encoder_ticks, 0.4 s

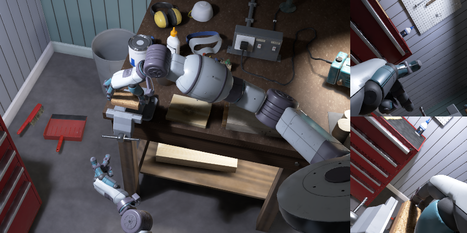R joints 95 26 -50 83 51 -78 5, 911 -81 157, 8 -11 -99, 83 56 0, 99, tips 22 0 154, 29 121 156, 6 119 154. L joints 40 21 -26 105 -33 -25 145, 811 84 32, 69 -72 0, -72 -69 1, 0, tips 81 -107 104, 24 -70 156, 8 -54 93. Torso joints 410. Camera 100 498 1298, 43 -45 -78, -69 -72 3
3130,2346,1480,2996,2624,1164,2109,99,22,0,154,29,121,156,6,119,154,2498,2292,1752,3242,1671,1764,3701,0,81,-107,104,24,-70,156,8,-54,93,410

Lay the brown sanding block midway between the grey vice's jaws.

3101,2349,1476,2994,2609,1191,2106,84,22,13,155,29,115,157,6,112,154,2498,2292,1752,3242,1671,1764,3701,0,34,-51,96,24,-71,155,8,-54,93,410
